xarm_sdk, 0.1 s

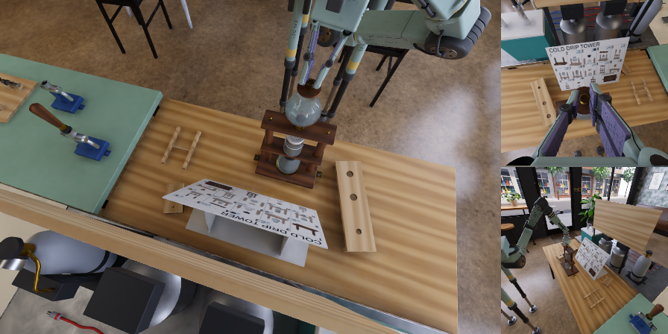R 648 -14 460, 58 -10 -81, -16 -99 1, 16. Base. Camera 1025 -12 843, -36 -15 -92, -31 95 -3
arm.set_servo_cartesian([648.2, -14.0, 460.1, 179.5, -35.9, -9.0])
arm.set_gripper_position(117)
base.move(0.0, 0.0, 0.0)

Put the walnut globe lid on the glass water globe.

arm.set_servo_cartesian([648.2, -14.0, 458.1, 180.1, -35.7, -9.4])
arm.set_gripper_position(61)
base.move(0.0, -0.2, 0.0)
